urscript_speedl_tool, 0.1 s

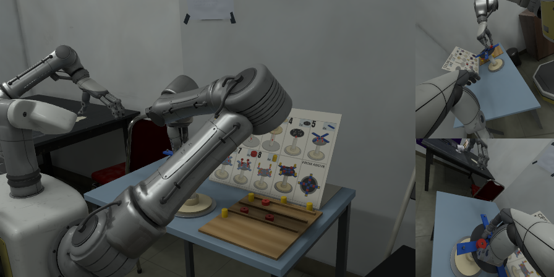R -111 424 1144, 1 100 -1, -17 1 99, 13, tips 15 30 133, 18 70 135, 7 49 68, -11 46 60. L -411 376 1430, 0 100 0, -93 0 38, 104, tips 6 35 118, 25 -136 118, 7 -137 118, -12 -138 114. Base. Camera 611, -1 31 95, 100 5 0

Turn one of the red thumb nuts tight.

speedl(in_tool([0.000, 0.000, 0.000, 0.00, 0.05, -1.93]), a=5) # right
rq_move(207) # right
set_thumb([-0.001, 0.010, 0.004]) # right
set_index([0.000, 0.000, 0.000]) # right
set_middle([-0.010, -0.010, 0.032]) # right
set_ring([0.000, 0.010, 0.012]) # right
speedl(in_tool([0.000, 0.000, 0.000, 0.00, 0.00, 0.00]), a=5) # left
rq_move(0) # left
set_thumb([0.000, 0.000, 0.000]) # left
set_index([0.000, 0.000, 0.000]) # left
set_middle([0.000, 0.000, 0.000]) # left
set_ring([0.000, 0.000, 0.000]) # left
set_base([0.000, 0.000, 0.00])
